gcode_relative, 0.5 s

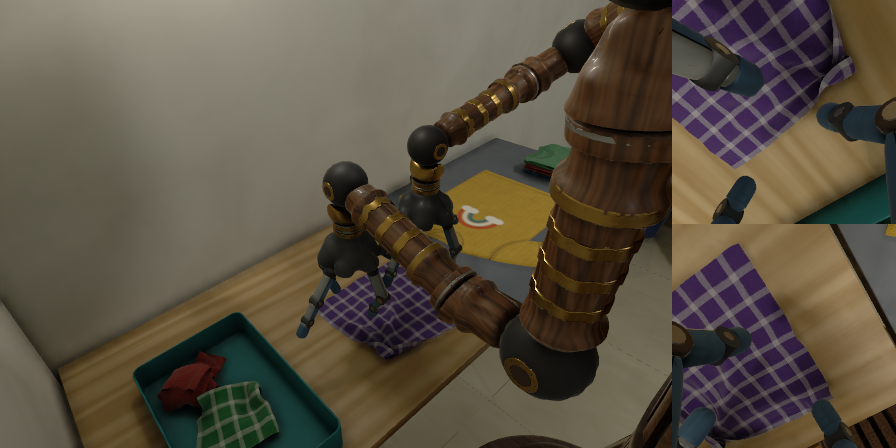R 497 -13 110, 0 0 -100, -99 -16 0, 84, tips 0 -52 179, 146 0 157, 0 52 179, -146 0 157. L 500 204 110, 0 0 -100, -99 -11 0, 85, tips 0 52 179, 146 0 157, 0 -53 179, -146 0 157. Base. Camera -43 625 778, 67 -48 -57, -63 -78 -8

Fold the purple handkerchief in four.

T1 G91 G1 X-2.8 Y2.5 Z-21.0 A0.1 B0.1 C0.5 S72.6
T1 M100 (thumb) 0.0 7.9 0.0
T1 M100 (middle) 0.0 -5.4 0.1
T2 G91 G1 X-2.0 Y1.1 Z-20.6 A0.0 B0.1 C-0.2 S71.0
T2 M100 (thumb) 0.0 -9.2 0.4
T2 M100 (middle) -0.1 7.8 0.7
